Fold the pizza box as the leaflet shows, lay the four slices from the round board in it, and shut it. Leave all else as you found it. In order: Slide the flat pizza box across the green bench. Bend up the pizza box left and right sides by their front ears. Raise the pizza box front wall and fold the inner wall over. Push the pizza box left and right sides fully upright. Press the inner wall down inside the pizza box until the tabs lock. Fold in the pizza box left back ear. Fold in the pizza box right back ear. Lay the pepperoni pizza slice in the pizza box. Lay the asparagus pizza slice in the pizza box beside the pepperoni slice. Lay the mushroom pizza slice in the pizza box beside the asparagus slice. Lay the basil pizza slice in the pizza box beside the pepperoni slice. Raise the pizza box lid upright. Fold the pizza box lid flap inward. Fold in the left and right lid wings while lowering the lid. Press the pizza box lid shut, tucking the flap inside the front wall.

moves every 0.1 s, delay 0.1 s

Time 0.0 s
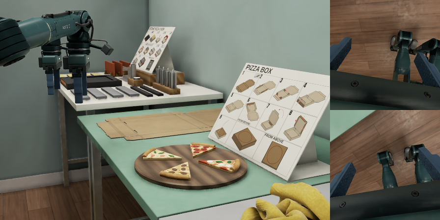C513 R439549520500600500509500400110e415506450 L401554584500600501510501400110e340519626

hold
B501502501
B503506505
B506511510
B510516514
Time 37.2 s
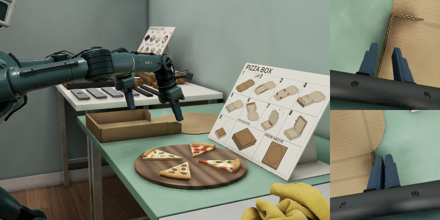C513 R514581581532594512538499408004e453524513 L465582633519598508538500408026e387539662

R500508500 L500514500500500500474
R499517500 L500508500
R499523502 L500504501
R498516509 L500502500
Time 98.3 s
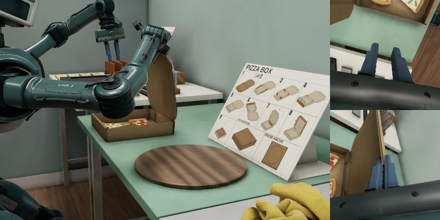C513 R494521590506529596553418522002e469540475 L449533636515599501408514463023e381509671

L553480521493501497500e535493476
L547484518493501498500e535494473
L535488513495501498500e528495475
L517495506498500499500
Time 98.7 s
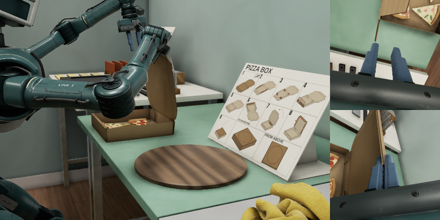C513 R494521590506529596553418521002e469540475 L472522646518598487408512463023e395505660

hold
hold
hold
L501501500
L502504499
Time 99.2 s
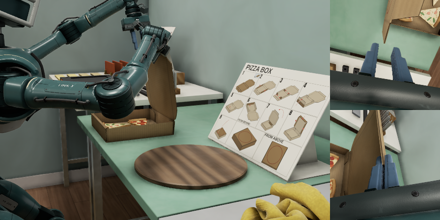C513 R494521590506529596553418522002e469540475 L475521647518597487408512463023e399505657

L503509497
L503515496500501499492
L504520496
L505520495
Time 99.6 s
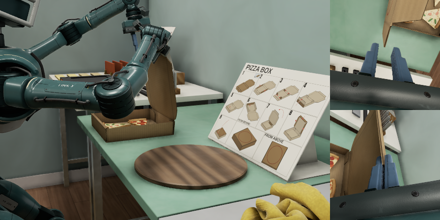C513 R494521590506529596553418522002e469540475 L476524646518597487408512463023e399507658

L505518496
R500501501500500500520 L503513497500500500484
hold
hold
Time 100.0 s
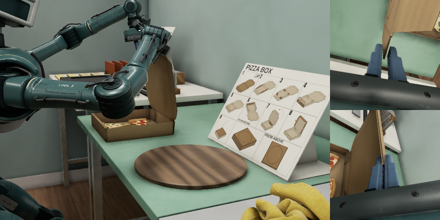C513 R494521590506529596553418522002e469540475 L477532644519597487408513464011e399511660

L500500500
hold
hold
R501499500
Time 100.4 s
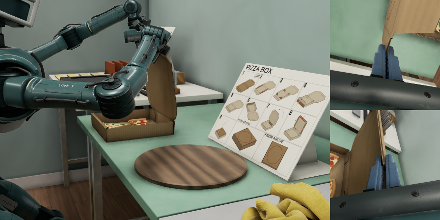C513 R494521590506529596553418522005e469540475 L478533644519597487408513463002e399511660

hold
R497496495
R490490485
R489487477498501500500
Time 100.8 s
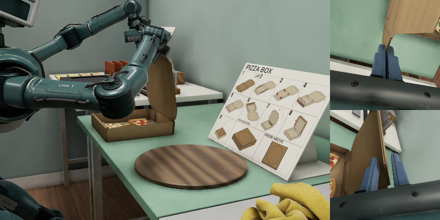C513 R494520590506529596553418522022e469540475 L478533644519597487408513463002e399511660

R496490474492504502500
R504495477483508507500
R510499482470514514500
R514501486462518518500
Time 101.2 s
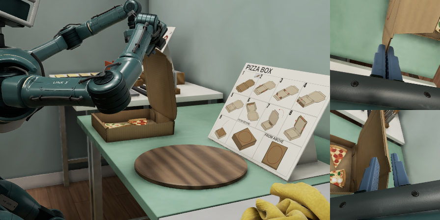C513 R492516579511541590558424528022e467533469 L478533644519597487408513463002e399511660

R515500488459519518500e500442551
R515501490461518517500e495447559
R514500492466516514500
R513501494472514512500
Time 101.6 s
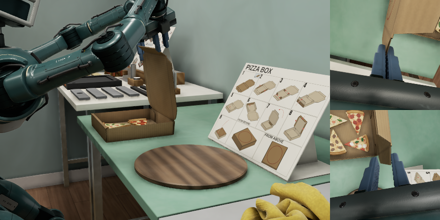C513 R498516573512586549584465541022e467510489 L478533644519597487408513463002e399511660

R512509498482509508500
R511518503
R509517503
hold
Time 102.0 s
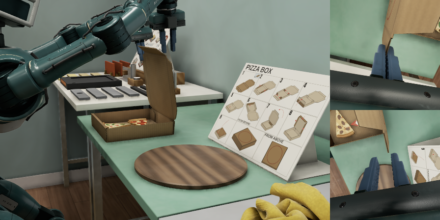C513 R503518572505597522592487536022e465504507 L478533644519597487408513463002e399511660

hold
hold
R500507502
R500514504500500500494
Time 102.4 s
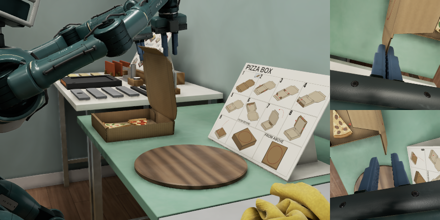C513 R504521573506597522592486536022e465505506 L478533644519597487408513463002e399511660

R501518506
R501519507
R500519506
R500515504500499500500
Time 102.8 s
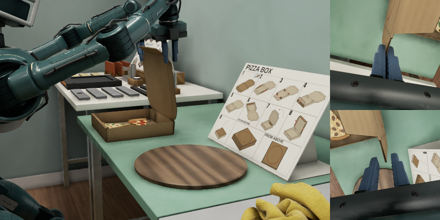C513 R505529575506597522592486536022e467509506 L478533644519597487408513463002e399511660

R500509502
hold
hold
R500499500500500500484
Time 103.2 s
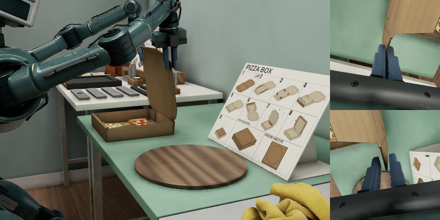C513 R505533576505597522592487536016e468512505 L478533644519597487408513463002e399511660

hold
hold
R500500501
hold
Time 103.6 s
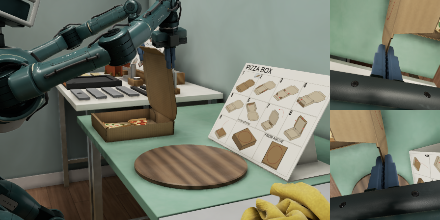C513 R505533576505597522592487536002e468511505 L478533644519597487408513464002e399511660

hold
hold
hold
R508500502501510500500e498496502 L509500500499490500500
R517501503502522501500e498494507 L519501500498479499500
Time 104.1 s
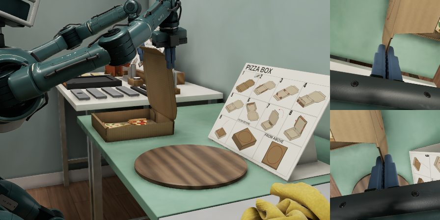C513 R505533576505597522593487535002e468511506 L478533644519597487408513462002e399511660

R525501504503531501500 L527501499497469499500
R528501505504537501500 L531501498496463498500e517494480
R526501506504539501500 L529501496496461497500e515495482
R521501505505540500500 L525501494496460496500e511496486
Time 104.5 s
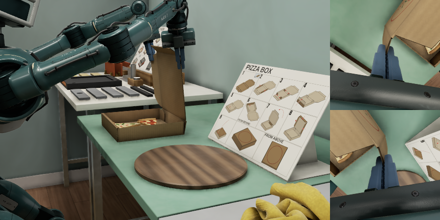C513 R515533578513597522599490488002e467510510 L489533644525597491436510424002e405509654

R511502503507540499500 L516502490496460494500e501497497
R500504502509540497500 L506504487495460492500e491497508
R491506502511541495500 L498506485495459489500
R486507502513541494500 L493508484495459487500
